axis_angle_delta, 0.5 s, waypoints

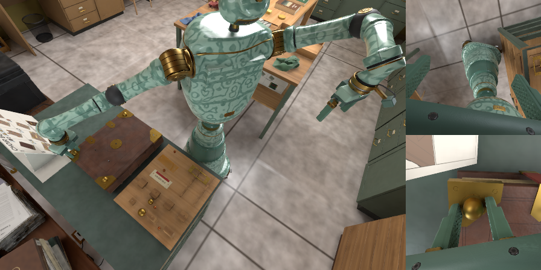R -7 -765 96, 0 0 -100, -71 70 0, 33. L 444 194 508, 0 0 -100, 0 -100 0, 110. Base. Camera 638 -447 1008, -46 29 -84, 41 91 8

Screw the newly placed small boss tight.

right position: -0.1 0.0 0.0; rotation: 0.00 0.00 1.00 66.3
left position: 0.0 0.0 0.0; rotation: -0.69 -0.71 0.17 0.1
base: 0.0 0.0 0.0
